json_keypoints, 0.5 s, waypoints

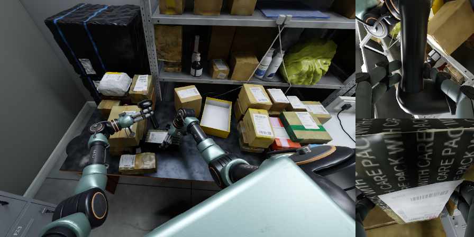R 562 -160 831, 17 48 -86, -84 52 12, 108, tips 0 -63 146, 12 62 147, -12 62 147. L 621 -110 1037, 17 -98 -6, 74 17 -65, 42, tips 0 30 146, 12 -28 147, -12 -29 146. Camera 124 -34 1571, 57 -28 -78, -44 -90 0
{"right": {"points": [541.2, -217.8, 933.8, 615.9, -193.8, 822.6, 507.7, -126.6, 838.5], "thumb": [0.0, -63.2, 145.6], "index": [11.5, 62.4, 147.0], "middle": [-11.5, 62.2, 146.6]}, "left": {"points": [600.4, 7.9, 1044.4, 643.8, -104.9, 1017.2, 598.3, -115.3, 1057.3], "thumb": [0.0, 30.4, 145.8], "index": [11.5, -28.0, 146.7], "middle": [-11.5, -28.6, 146.5]}}

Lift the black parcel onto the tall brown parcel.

{"right": {"points": [542.8, -214.0, 926.6, 614.3, -188.1, 816.1, 513.2, -125.1, 830.6], "thumb": [0.0, -57.7, 145.6], "index": [11.5, 58.9, 147.0], "middle": [-11.5, 57.7, 146.6]}, "left": {"points": [600.1, 7.9, 1044.8, 637.8, -106.2, 1022.6, 603.4, -114.0, 1052.9], "thumb": [0.0, 27.6, 145.4], "index": [11.5, -26.3, 146.5], "middle": [-11.5, -27.7, 146.3]}}
